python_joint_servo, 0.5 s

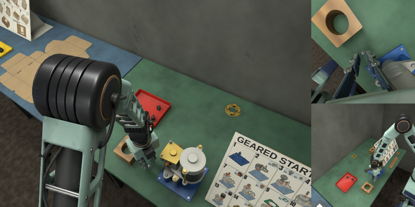R joints -13 34 8 126 -12 21 -37, 382 134 900, -1 0 -100, 93 -36 -1, 22. Torso joints 442. Base. Camera 163 -159 1719, 45 42 -79, 58 -81 -10
arm.servo_j([-0.235, 0.593, 0.141, 2.208, -0.208, 0.364, -0.650])
arm.gripper.move(0.022)
torso.move(0.442)
base.move(0.000, 0.000, 0.000)

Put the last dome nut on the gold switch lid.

arm.servo_j([-0.260, 0.614, 0.122, 2.209, -0.229, 0.339, -0.642])
